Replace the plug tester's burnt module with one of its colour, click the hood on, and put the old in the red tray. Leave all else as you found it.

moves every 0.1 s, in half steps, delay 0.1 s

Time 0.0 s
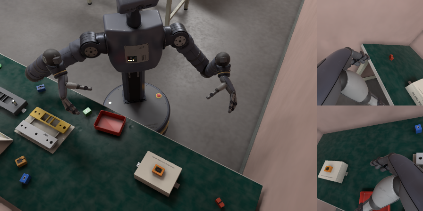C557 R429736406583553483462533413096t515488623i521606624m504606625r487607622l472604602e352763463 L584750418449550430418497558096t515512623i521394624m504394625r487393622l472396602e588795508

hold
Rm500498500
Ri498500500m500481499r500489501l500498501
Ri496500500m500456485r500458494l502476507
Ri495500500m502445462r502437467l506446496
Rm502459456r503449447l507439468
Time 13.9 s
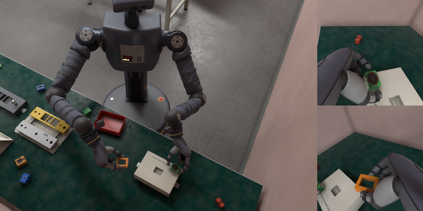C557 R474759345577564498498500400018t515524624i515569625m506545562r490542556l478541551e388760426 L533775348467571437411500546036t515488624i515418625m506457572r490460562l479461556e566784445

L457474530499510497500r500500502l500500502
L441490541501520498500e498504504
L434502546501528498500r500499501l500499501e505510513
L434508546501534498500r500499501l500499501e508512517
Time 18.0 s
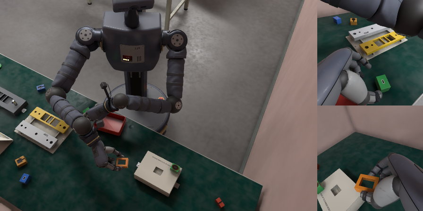C557 R474760345577564499499500400018t515524624i515569625m506545562r490542556l478541551e388760426 L427779418455577545571500570036t515488624i515418625m506457574r490460566l478461559e534781434

L523458475
L513476486
L504492495
hold
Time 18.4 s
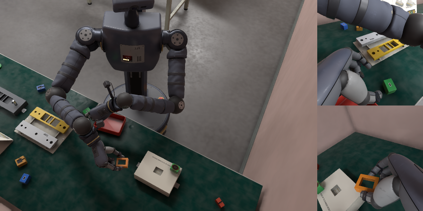C557 R474760345577564499499500400018t515524624i515569625m506545562r490542556l478541551e388760426 L431772414455577546571500570036t515488624i515418625m506457574r490460566l478461559e535778432

hold
L491516509
L482532518
L474544527
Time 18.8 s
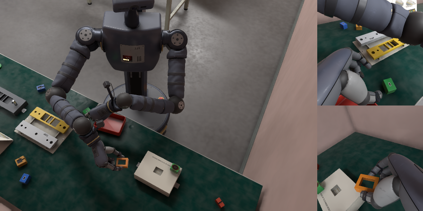C557 R474760345577564499499500400018t515524624i515569625m506545562r490542556l478541551e388760426 L429776416455577546571500570036t515488624i515418625m506457574r490460566l478461559e535780433

Rt504540483i508459480r500501500 L470550530
L473550529
L478540523500498500500
L487522514
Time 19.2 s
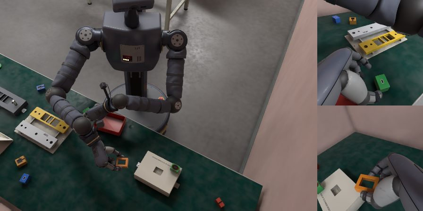C557 R474759345577564499499500400018t515524624i514569625m506545562r490543556l478541551e388760426 L424785422455577545571500571036t515488624i515418625m506457574r490460566l478461559e532785437

hold
hold
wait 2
L494512508t500496500i500504500
L486526515t500495500i500505500
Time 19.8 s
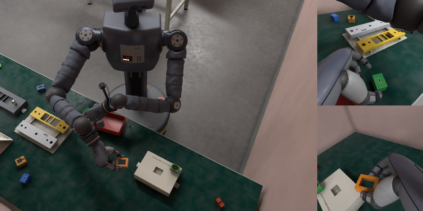C557 R474759345577564499499500400018t515524624i514569625m506545562r490543556l478541551e388760426 L423786422454577545570500571036t515488624i515418625m506457574r490460566l478461559e532786438

L483530516t500495500i500505500
L487524514t500496500i500505500
L494514508t500496500i500505500
L498504504t500496500i500505500
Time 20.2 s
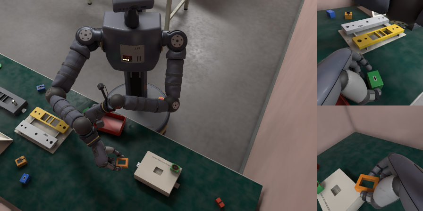C557 R474760345577564499499500400018t515524624i514569625m506545562r490543556l478541551e388760426 L420792425455577545571500571027t515483624i515425625m506457574r490460566l478461559e530789440

Lt500496500i500505500
Lt500496500i500505500
Lt500496500i500501500
Lt500493498i500508498
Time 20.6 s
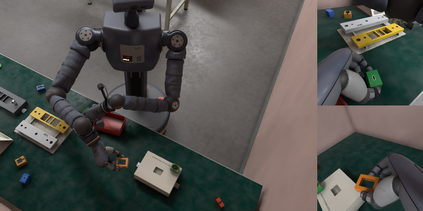C557 R474759345577564499499500400018t515524624i514569625m506545562r490543556l478541551e388760426 L420792426454577545571500571022t515479625i515429626m506457574r490460566l478461559e530789440

Lt501484497i502516496m500500497r500500497l501499498
L500496500t502478494i503523493
L500480500m500500497r500500497l501500497
L504462497t502477494i503523493m500500497r500500497l500500498
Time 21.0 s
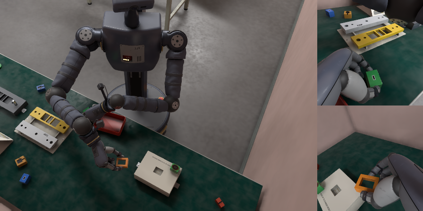C557 R474760345577564499499500400018t515524624i514569625m506545562r490543556l478541551e388760426 L420791425454577545570500571019t515478624i515430625m506457571r490460563l479460557e530788440

L518452486500494500500m500500497l500500498
L533452473500486500500m500500497r500500497l500500498
L548462463500478500500
L557472454500470500500m500500497r500499497l500499498e543494494
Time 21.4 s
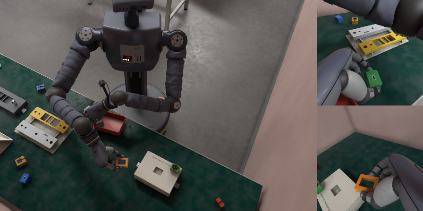C557 R474759345577564499499500400018t515524624i514569625m506545562r490543556l478541551e388760426 L426781420450577541564500577019t515478624i515431625m506456567r490460560l479460555e533786437

L561480451500464500500
L563486452500464500500m500500497r500499498l500499498
L563492452500464500500
L561496451500464500500m500499498r499499498l500499498
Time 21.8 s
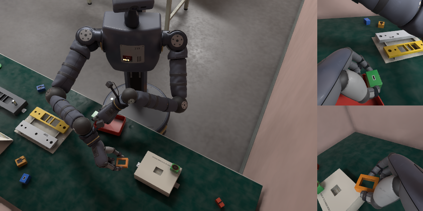C557 R474759345577564499499500400018t515524624i514569625m506545562r490543556l478541551e388760426 L439778410441577526541500591019t515478624i515431625m506456564r490459557l478459552e543786438

L560496453500462500500
L560494453501462498500
L560494453501464498500
L560494453500464500500
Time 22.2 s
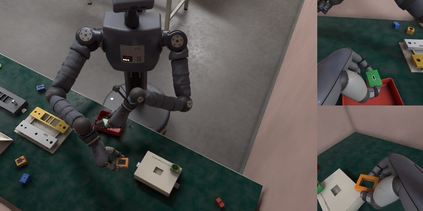C557 R474759345577564499499500400018t515524624i514569625m506545562r490543556l478541551e388760426 L452777399437577510515500599020t515478624i515431625m506455563r490458556l478458551e549787441

L560496453500464500500
L558494452500462500500
L558496452500462500500
L558496452498464499500e515494501
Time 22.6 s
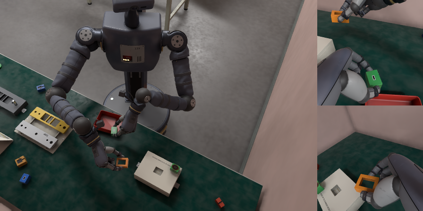C557 R474759345577564499499500400018t515524624i514569625m506545562r490543556l478541551e388760426 L465776388436576492487500599020t515478624i515431625m506455563r490458556l478458551e552788442

L558496452498464499500
L558494452500462500500
L558494452500462500500
L558494452501462498500
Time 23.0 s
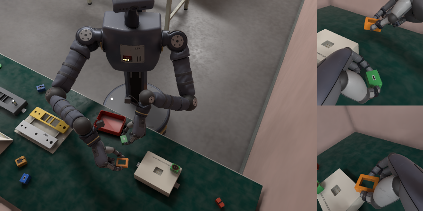C557 R474759345577564499499500400018t515524624i514569625m506545562r490543556l478541551e388760426 L477775377441576475461500592020t515478624i515431625m506455563r490458556l478458551e554787442

L558494452501464498500
L555494453500464500500
L555494453498462499500e501488489
L556494451498462499500
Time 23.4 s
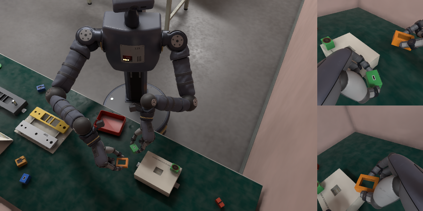C557 R474759345577564499499500400018t515524624i514569625m506545562r490543556l478541551e388760426 L490774366450577460437500578020t515478624i515431625m506455563r490458556l478458551e554785440

L559496450500462500500
L556494451500464500500
L556494451500464500500
L554496452500468500500
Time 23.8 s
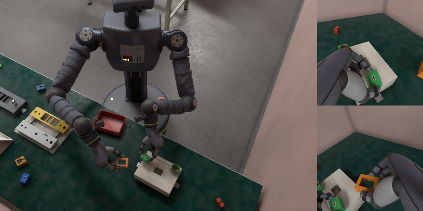C557 R474760345577564499499500400018t515524624i514569625m506545562r490543556l478541551e388760426 L503773355462577448419500558020t515478624i515431625m506455563r490458556l478458551e552782437

L552498456500476500500
L546502460500484500500e509484491
L537510469498490499500
L525518481
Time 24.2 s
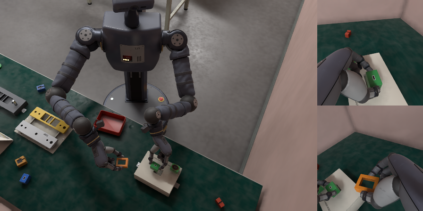C557 R474759345577564499499500400018t515524624i514569625m506545562r490543556l478541551e388760426 L513773347470576443412500547020t515478624i515431625m506455563r490458556l478458551e553779435

L513516491
hold
hold
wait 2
L499500502505498489500
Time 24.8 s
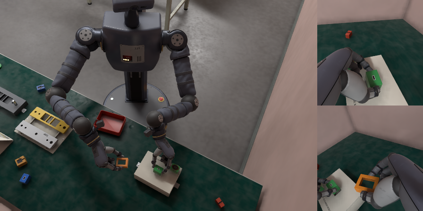C557 R474760345577564499499500400018t515524624i514569625m506545562r490543556l478541551e388760426 L515775345470576443412500547020t515478624i515431625m506455563r490458556l478458551e554780436

L497502501511496481500
L497504501510498485500
L497508501503500493500
L496508498
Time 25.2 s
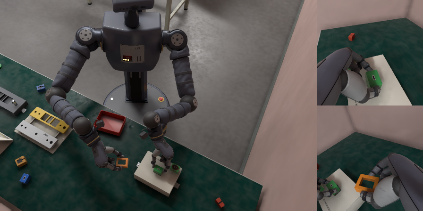C557 R474760345577564499499500400018t515524624i514569625m506545562r490543556l478541551e388760426 L515776346478582447411506546020t515478624i515431625m506455563r490458556l478458551e552778434

L495504497499500502500
L497504501494500513500
L505508504490500522500
L506508505492500516500
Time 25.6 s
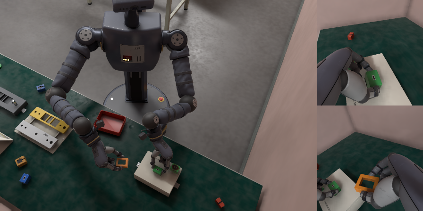C557 R474760345577564499499500400018t515524624i514569625m506545562r490543556l478541551e388760426 L514778345474579444411503545020t515477624i515430625m506455563r490458556l478458551e553780436

L504506502
L500506500
L502508501
L502510501
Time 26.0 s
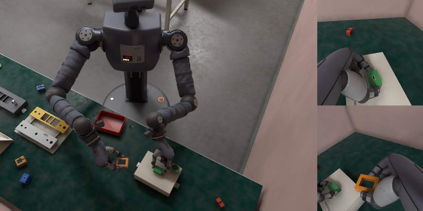C557 R474760345577564499499500400018t515524624i514569625m506545562r490543556l478541551e388760426 L515779346471576443411500545020t515477624i515431625m506455563r490458556l478458551e554782438

Rt503540483i508459480 L502508501
L500504500
hold
hold
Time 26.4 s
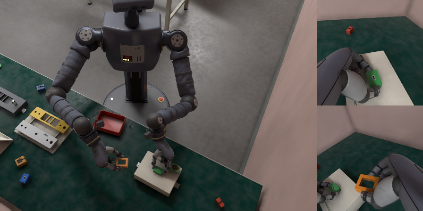C557 R474759345577564499499500400018t514524624i515569625m506545562r490543556l478541551e388760426 L515781346471576443411500545020t515478624i515431625m506455563r490458556l478458551e554782438

Lt501488498i501512498
Lt499500500i500501500
L500498500t500502500i500499500
Lt500503500i500498500
Lt500503500i500497500
Lt500507500i500492500m500501503r500501502l500501501
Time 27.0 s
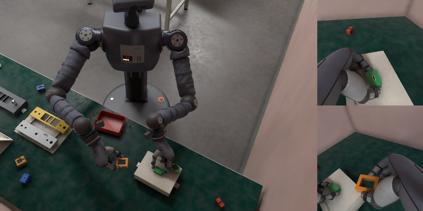C557 R474760345577564499499500400018t513524624i515569625m506545562r490543556l478541551e388760426 L515780346471576443411500545024t515481624i515428626m506455563r490458556l478458551e554782438

Lt500508500i500491500m500500506r501503503l500501503
L500496500i500493500m500502507r500501506
L501480503t500503500m500500506l501501505e505490494
R502500501500502500500t506540483 L503462508497500501500m500500505r500500503e509484491
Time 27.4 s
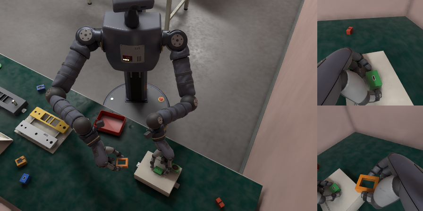C557 R474760345577564499499500400018t513524624i515569625m506545562r490543556l478541551e388760426 L515780346471576443411500545035t515488624i515419626m506457569r490460561l478459554e554782437

R515506505501506503500 L516448527495502502500m500499504r500500502l500500503
R534514507501510503500 L531444550491506505500r500500502l500500502
R554520512500520504500 L547450569488506507500r500500502
R564522515502528505500 L550458577488506507500r500500502
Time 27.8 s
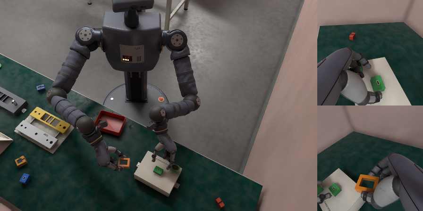C557 R478762346576565495493501400018t514524624i515569625m506545562r490543556l478541551e391762425 L519769353467573440412500547037t515489624i515419626m506456574r490460564l478460558e562782441

R567524516501532507500 L546466575488506506500r500500502l501500501e562514547
R566524514501534507500 L543470569491506505500e558508545
R566526514501534507500 L535476557494506504500l500501501e546506538
R564524515502532505500 L526480543496504503500l500501501e532502526
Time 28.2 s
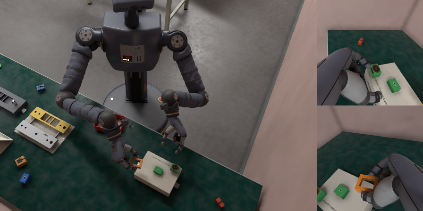C557 R492767348569569479470501405018t514524624i515569625m506545562r490543556l478541551e405765423 L529761368462566435414500551037t515489624i515419626m506456574r490460566l479460559e573784450

R557522511500526504500 L515488525
R545516508500518504500 L505496509499500502500
R524512505
R508504502500502500500t507540483
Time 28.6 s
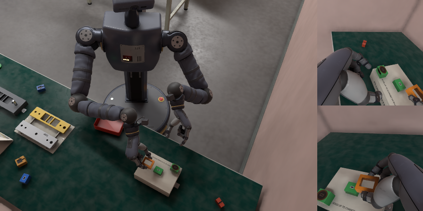C557 R503771350563571468454500411018t514524624i515569625m506545562r490543556l478541551e417766422 L531759373460565435415500552037t515489624i515419626m506456574r490460566l478461560e575784452

hold
hold
R515502492
R530504483
